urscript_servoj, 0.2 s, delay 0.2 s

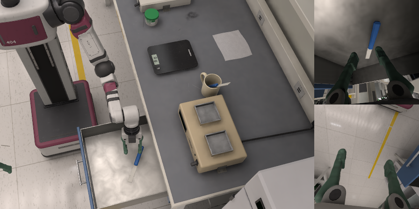R joints 53 7 63 12 -114 13, 561 -212 218, 0 0 -100, 0 100 0, 100. L joints 25 19 69 23 -71 -11, 547 339 72, 40 -8 -91, 20 98 0, 46. Torso joints 732. Camera 1093 244 1530, -45 16 -88, 26 96 4
servoj([0.9197, 0.1137, 1.1055, 0.2008, -1.9819, 0.2312]) # right
rq_move(0) # right
servoj([0.4407, 0.3273, 1.2074, 0.4024, -1.2359, -0.1966]) # left
rq_move(137) # left
set_torso([0.732])

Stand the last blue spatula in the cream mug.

servoj([0.5130, 0.3374, 0.9387, 0.4491, -1.0595, -0.2909]) # left
